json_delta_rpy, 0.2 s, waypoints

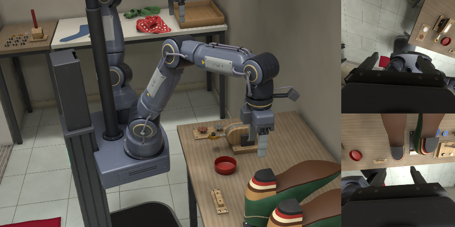R 254 -647 338, 0 0 -100, -22 -97 0, 68. L 340 163 465, 0 0 -100, 0 -100 0, 110. Base. Camera -251 -1455 990, 27 82 -50, 94 -35 -7

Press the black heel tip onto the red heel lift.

{"done": true}
